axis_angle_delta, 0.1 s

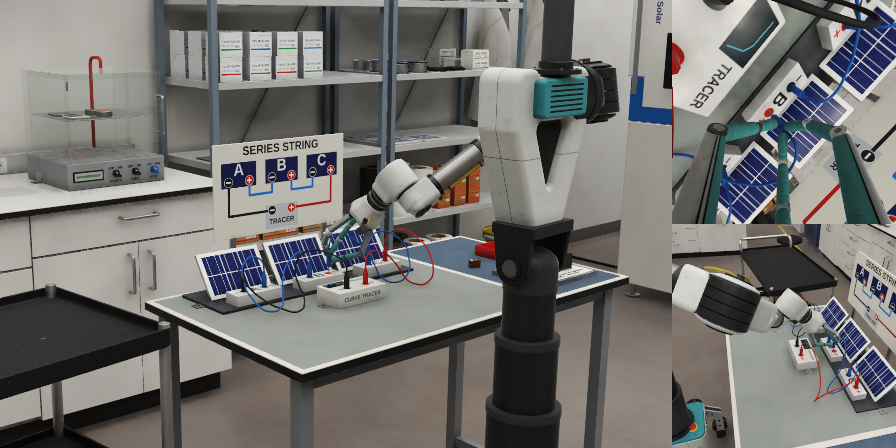R 718 -186 91, 68 9 -73, 72 14 68, 9, tips 0 -17 199, 7 3 198, -8 2 198. Base. Camera -960 1460 687, 69 -69 -22, -70 -71 1

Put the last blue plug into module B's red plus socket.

position: 0.2 -0.1 -0.3; rotation: -0.49 0.08 0.87 0.2; gripper: 0.6; thumb: 0.0 0.0 0.0; index: -1.3 -0.1 -0.4; middle: 1.3 -0.2 -0.5
